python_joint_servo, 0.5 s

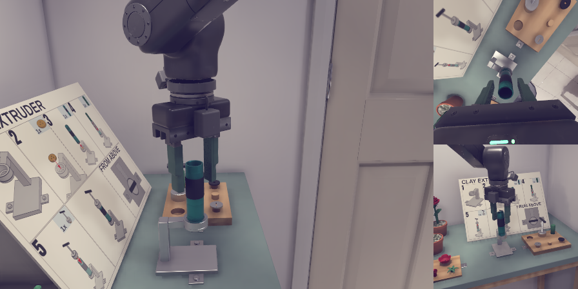R joints -2 44 77 0 59 -163, 606 -48 154, -1 0 -100, -26 -97 0, 51. Torso joints 482. Camera 297 324 367, 55 -77 -31, -81 -58 0
arm.servo_j([-0.031, 0.764, 1.351, 0.000, 1.031, -2.853])
arm.gripper.move(0.051)
torso.move(0.482)

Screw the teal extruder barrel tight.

arm.servo_j([-0.029, 0.760, 1.356, 0.001, 1.031, -2.910])
arm.gripper.move(0.000)
